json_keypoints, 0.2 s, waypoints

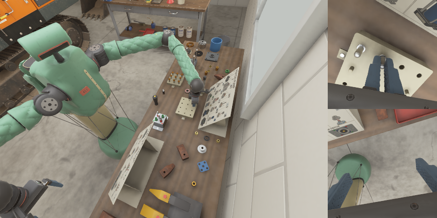R 507 -580 359, 0 0 -100, 0 -100 0, 110. L 832 270 59, 0 0 -100, 31 -95 0, 8. Base. Camera 968 -386 984, -30 48 -83, 90 42 -8
{"right": {"points": [507.3, -580.1, 479.0, 507.0, -514.7, 359.2, 506.9, -644.7, 358.8]}, "left": {"points": [831.8, 269.4, 179.0, 836.1, 256.5, 58.9, 827.4, 283.5, 59.0]}, "base": [0.0, 0.0, 0.000]}

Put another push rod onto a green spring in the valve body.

{"right": {"points": [507.2, -579.9, 478.9, 507.0, -514.7, 359.1, 507.0, -644.7, 358.8]}, "left": {"points": [831.2, 270.3, 192.0, 834.4, 261.2, 72.0, 828.2, 280.2, 72.1]}, "base": [0.0, -0.1, 0.000]}
